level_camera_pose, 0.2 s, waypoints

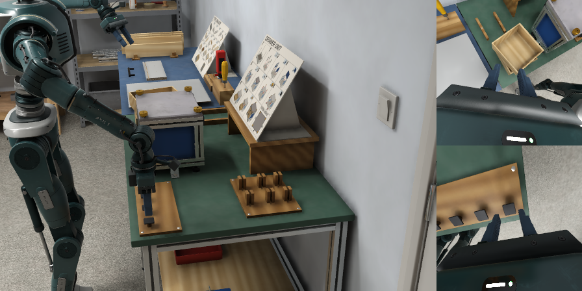R -209 749 1267, 1 100 0, 18 0 -98, 40. L -391 490 2186, 56 77 -31, -48 0 -88, 38. Base. Camera 1641, -1 41 91, 100 2 0
R448687567501600500518500402040 L402622796556577469452500412038 B500500500

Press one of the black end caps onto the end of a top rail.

R447693567500600500519500402040
